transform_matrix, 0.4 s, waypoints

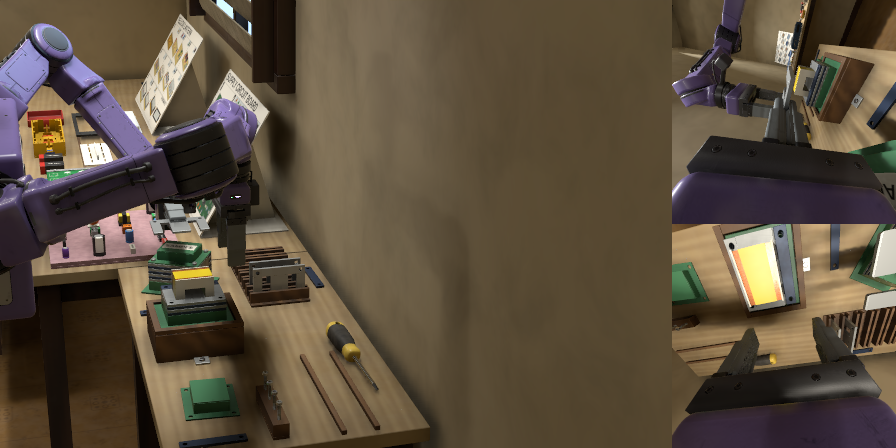R 450 27 926, 0 0 -100, 1 100 0, 76. L 384 173 928, -1 -100 0, 0 0 -100, 5. Base. Camera 120 -1618 1591, 28 90 -35, 96 -29 2
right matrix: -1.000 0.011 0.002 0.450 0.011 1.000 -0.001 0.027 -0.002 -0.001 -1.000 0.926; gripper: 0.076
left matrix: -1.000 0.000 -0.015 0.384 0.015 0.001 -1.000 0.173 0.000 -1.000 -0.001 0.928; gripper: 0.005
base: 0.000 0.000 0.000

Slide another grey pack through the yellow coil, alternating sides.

right matrix: -1.000 0.002 0.000 0.439 0.002 1.000 -0.004 0.118 0.000 -0.004 -1.000 0.984
left matrix: -1.000 -0.001 -0.014 0.384 0.014 -0.001 -1.000 0.174 0.001 -1.000 0.001 0.929; gripper: 0.000
